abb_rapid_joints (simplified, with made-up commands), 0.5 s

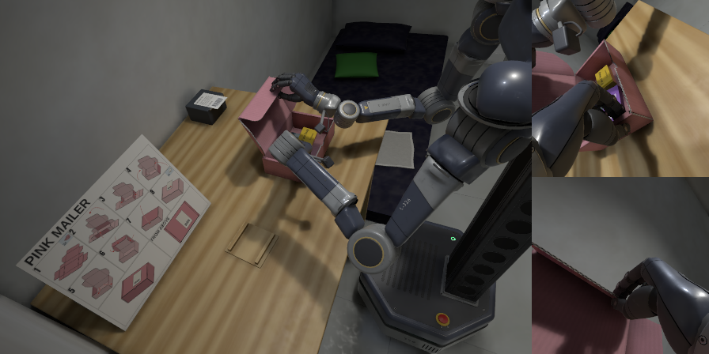R joints 1 17 -37 83 -104 -40 105, 623 -43 994, 95 -5 -29, 29 -1 96, 0, tips 16 40 124, 20 54 125, 5 55 126, -12 53 121, -28 55 109. L joints 48 46 -71 88 73 -77 -63, 481 120 843, 14 0 -99, -4 100 -1, 5, tips 15 -36 124, 21 -55 126, 4 -56 125, -12 -57 121, -27 -54 109. Torso joints 566. Base. Camera 200 736 1613, 37 -54 -76, -90 -42 -14
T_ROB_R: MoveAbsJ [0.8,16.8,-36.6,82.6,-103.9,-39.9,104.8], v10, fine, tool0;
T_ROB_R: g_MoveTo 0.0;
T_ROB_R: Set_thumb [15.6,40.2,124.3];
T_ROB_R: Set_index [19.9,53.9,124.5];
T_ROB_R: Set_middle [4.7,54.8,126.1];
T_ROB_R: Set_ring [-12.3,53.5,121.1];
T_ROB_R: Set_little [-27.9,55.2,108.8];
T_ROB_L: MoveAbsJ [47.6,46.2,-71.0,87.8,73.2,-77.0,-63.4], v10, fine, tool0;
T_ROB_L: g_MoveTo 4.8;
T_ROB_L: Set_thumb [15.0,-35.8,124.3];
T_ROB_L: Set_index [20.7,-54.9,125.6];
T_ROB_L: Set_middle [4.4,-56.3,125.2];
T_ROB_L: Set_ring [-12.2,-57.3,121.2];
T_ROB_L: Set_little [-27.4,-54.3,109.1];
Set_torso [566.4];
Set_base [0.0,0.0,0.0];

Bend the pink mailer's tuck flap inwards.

T_ROB_R: MoveAbsJ [0.8,16.9,-36.5,82.7,-103.7,-39.8,104.5], v10, fine, tool0;
T_ROB_R: Set_thumb [16.8,58.4,117.3];
T_ROB_R: Set_index [19.8,44.3,121.2];
T_ROB_R: Set_middle [4.9,44.8,121.8];
T_ROB_R: Set_ring [-11.9,50.6,120.1];
T_ROB_R: Set_little [-28.0,55.3,108.8];
T_ROB_L: MoveAbsJ [47.6,46.2,-70.9,87.8,73.2,-76.9,-63.2], v10, fine, tool0;
T_ROB_L: g_MoveTo 0.0;
T_ROB_L: Set_thumb [17.1,-55.8,116.5];
T_ROB_L: Set_index [20.3,-44.6,121.4];
T_ROB_L: Set_middle [4.1,-51.2,122.4];
T_ROB_L: Set_ring [-12.5,-55.1,121.1];
T_ROB_L: Set_little [-27.1,-52.6,109.1];
Set_base [-0.1,0.2,0.0];
